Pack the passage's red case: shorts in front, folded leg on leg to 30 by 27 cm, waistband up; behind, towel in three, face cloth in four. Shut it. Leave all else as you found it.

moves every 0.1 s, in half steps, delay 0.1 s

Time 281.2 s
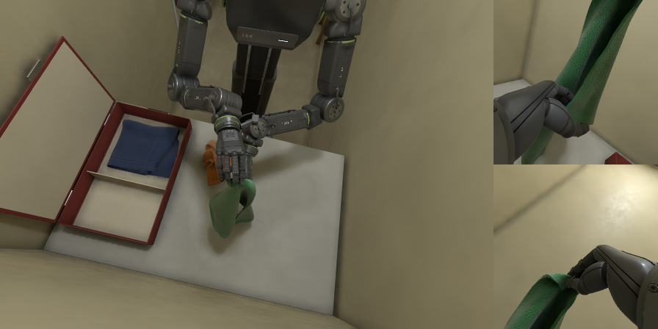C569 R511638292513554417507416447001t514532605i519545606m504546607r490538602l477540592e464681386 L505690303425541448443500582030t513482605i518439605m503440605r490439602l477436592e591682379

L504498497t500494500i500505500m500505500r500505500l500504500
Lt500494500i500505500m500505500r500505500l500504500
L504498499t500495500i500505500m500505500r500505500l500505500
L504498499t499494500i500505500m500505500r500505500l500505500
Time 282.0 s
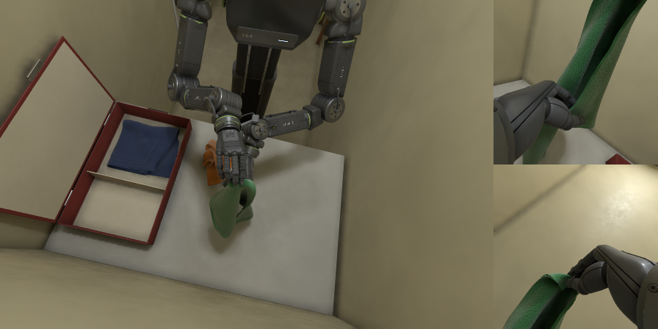C569 R511638292513554417507416447001t514532605i519545606m504546607r490538602l477540592e464681386 L506690302425541448443500582004t513469605i518452606m504452606r490452602l477448592e591682378

L504498497t500493499i500507499m500506499r500505500l500505500
Lt500491498i500508498m500506499r500505500l500505500
L504498499t500494498i500509497m500507499r500505500l500505500
Lt500493498i499504499m500503499r500505500l500506500
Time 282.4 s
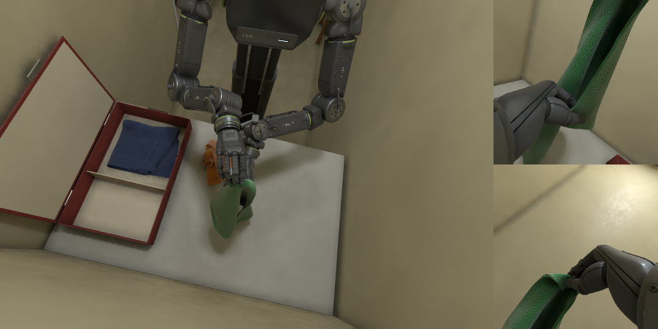C569 R511638292513554417507416447001t514532605i519545606m504546607r490538602l477540592e464681386 L506690301425541448443500582001t513469606i518454607m503456606r490457602l477453592e592682378

Lt502479493i498511496m501505497l500505500
Lt504465484i497517492m501508494
Lt506457476i497523488m501511493
hold
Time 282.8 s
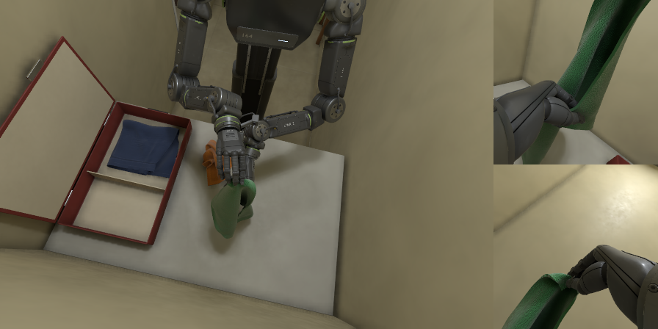C569 R511638292513554417507416447001t514532605i519545606m504546607r490538602l477540592e464681386 L506690301425541448443500582000t512467606i519454606m504457606r490462602l477459592e592682378

Li496523489
hold
hold
hold
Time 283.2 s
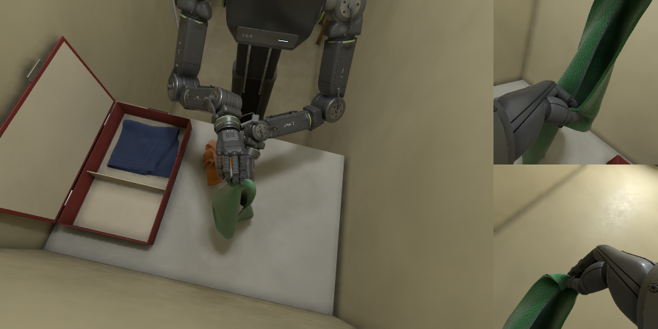C569 R511638292513554417507416447001t514532605i519545606m504546607r490538602l477540592e464681386 L506690301425541448443500582000t511466605i519455606m503457606r490462602l477460592e592682378

hold
L505496505
L510496508
L515494513500500498500
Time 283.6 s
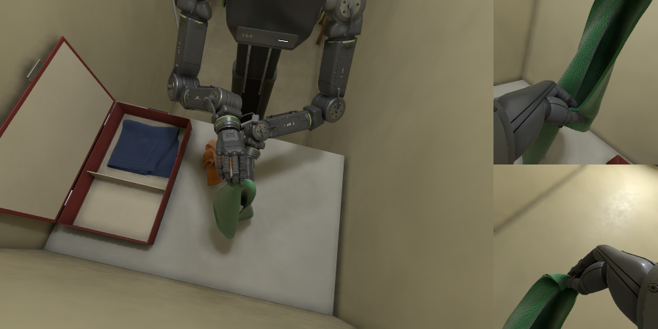C569 R511638292513554417507416447001t514532605i519545606m504546607r490538602l477540592e464681386 L507690301425541448443500582000t511466605i519455606m503457606r490462602l477460592e592682378

L517492517502498498500
L520492519
L522492520502498498500e521498502
L522492520502498498500e523498502
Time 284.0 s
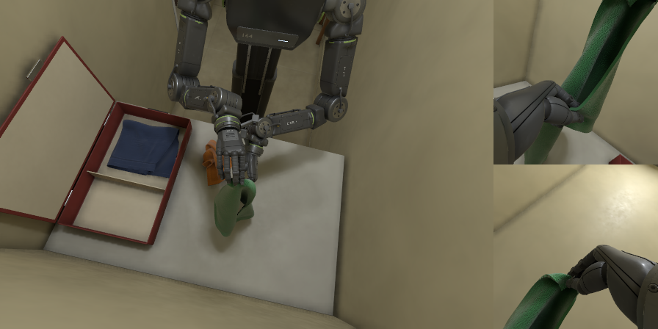C569 R511638292513554417507416447001t514532605i519545606m504546607r490538602l477540592e464681386 L509689303426542448442500582000t511466605i519455606m502457606r490462602l477460592e594682379

L522490520e521498502
L522492518502498498500e519498504
L520492519
L517492517500498498500
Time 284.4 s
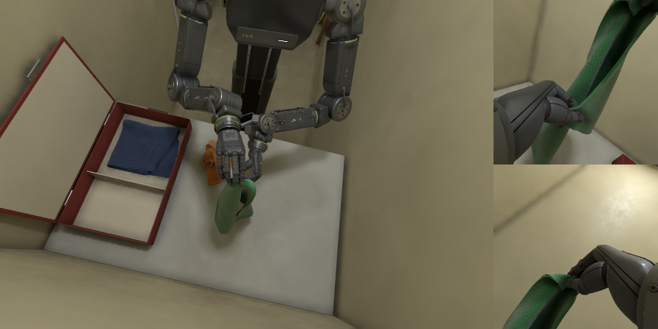C569 R511638292513554417507416447001t514532605i519545606m504546607r490538602l477540592e464681386 L513688306427543447441500581000t511466605i519455606m502457606r490462602l477460592e598682380

L515494515500498498500
L510494510
hold
hold
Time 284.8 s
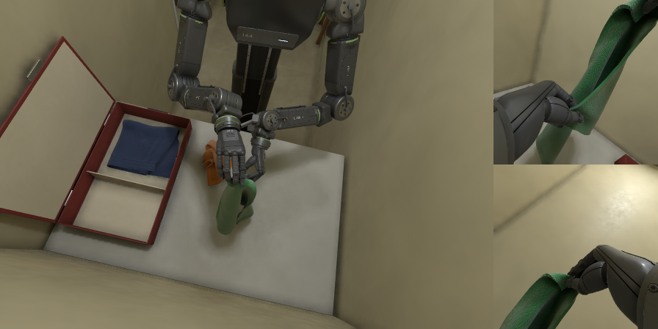C569 R511638292513554417507416447001t514532605i519545606m504546607r490538602l477540592e464681386 L515687308428544447441500581000t511466605i519455606m502457606r490462602l477460592e600682381

hold
hold
hold
hold
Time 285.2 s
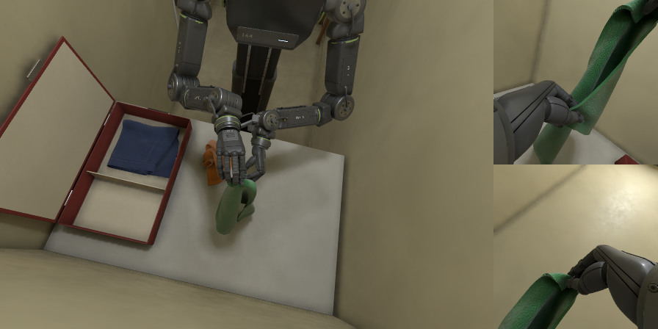C569 R511638292513554417507416447001t514532605i519545606m504546607r490538602l477540592e464681386 L515687308428544447441500581000t511466605i519455606m502457606r490462602l477460592e600682381

hold
hold
hold
hold
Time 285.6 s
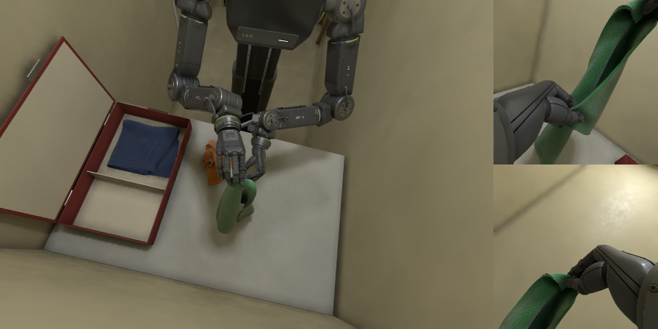C569 R511638292513554417507416447001t514532605i519545606m504546607r490538602l477540592e464681386 L515687308428544447441500581000t511466605i519455606m502457606r490462602l477460592e600682381

hold
hold
hold
hold
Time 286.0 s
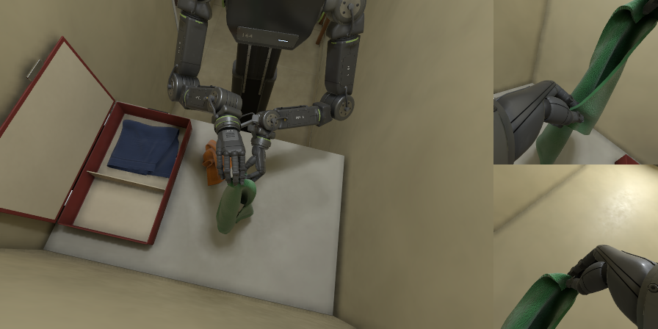C569 R511638292513554417507416447001t514532605i519545606m504546607r490538602l477540592e464681386 L515687308428544447441500581000t511466605i519455606m502457606r490462602l477460592e600682381

hold
hold
hold
hold
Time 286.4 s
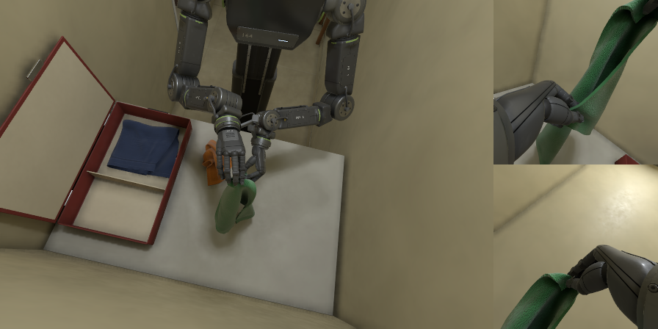C569 R511638292513554417507416447001t514532605i519545606m504546607r490538602l477540592e464681386 L515687308428544447441500581000t511466605i519455606m502457606r490462602l477460592e600682381

hold
hold
hold
hold
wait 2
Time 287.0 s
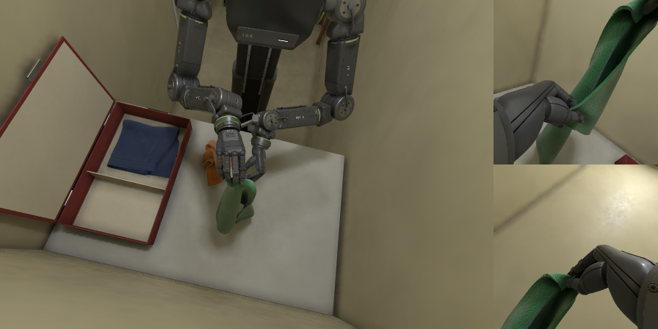C569 R511638292513554417507416447001t514532605i519545606m504546607r490538602l477540592e464681386 L515687308428544447441500581000t511466605i519455606m502457606r490462602l477460592e600682381

hold
hold
hold
hold
